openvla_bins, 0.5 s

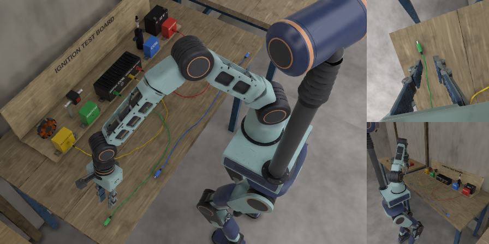R -257 260 1229, -11 68 72, -83 -47 31, 30. Base. Camera 2078, 0 -56 -83

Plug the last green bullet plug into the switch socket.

129 163 126 129 112 104 55 128 128 128
